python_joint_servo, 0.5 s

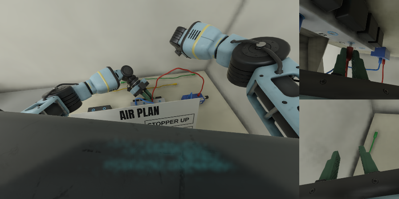R joints 103 2 -114 42 63 -65 -78, 734 -161 210, 62 -38 -69, -67 -71 -22, 41. L joints 68 25 -74 69 120 -75 -90, 442 33 73, -40 -73 -55, 87 -49 1, 13. Torso joints 509. Base. Head 6 55. Camera 94 7 573, 56 6 -82, 10 -100 0
right.servo_j([1.801, 0.041, -1.996, 0.730, 1.098, -1.134, -1.363])
right.gripper.move(0.041)
left.servo_j([1.189, 0.437, -1.287, 1.205, 2.103, -1.305, -1.577])
left.gripper.move(0.013)
torso.move(0.509)
base.move(0.000, 0.000, 0.000)
head.move(0.097, 0.968)

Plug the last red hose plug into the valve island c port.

right.servo_j([1.802, 0.038, -1.995, 0.722, 1.099, -1.132, -1.369])
left.servo_j([1.176, 0.422, -1.290, 1.175, 2.088, -1.301, -1.597])
left.gripper.move(0.000)
